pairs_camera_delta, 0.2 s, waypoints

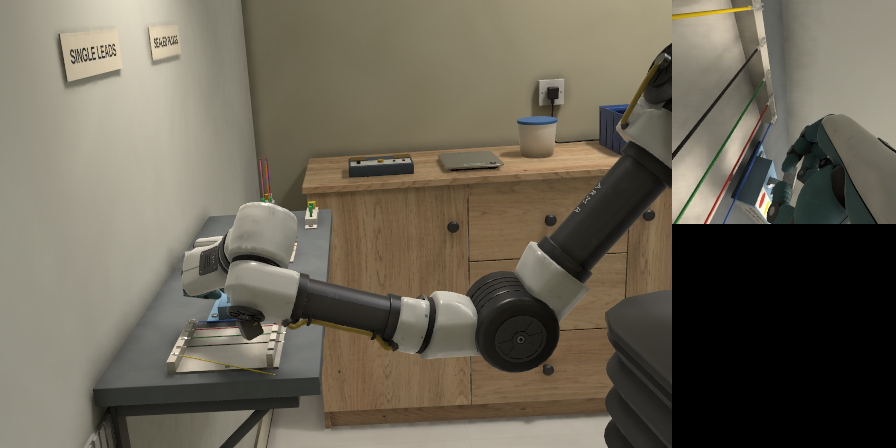R -156 101 1051, 17 34 93, -99 5 16, 3, tips 18 34 107, 18 60 108, 6 44 73, -10 40 66, -22 39 60. Base. Camera 1267, -7 -96 -28

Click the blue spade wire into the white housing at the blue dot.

position x=+2 y=+0 z=-13 rotation rx=-8.4 ry=+8.2 rz=+11.6 grip=+1 thumb thumb_x=+0 thumb_y=+0 thumb_z=-1 index index_x=+0 index_y=+0 index_z=+0 middle middle_x=+0 middle_y=+0 middle_z=+0 ring ring_x=+0 ring_y=+0 ring_z=+0 little little_x=+0 little_y=+1 little_z=-1 | base forward=+0 left=+0 turn_left=+0.0
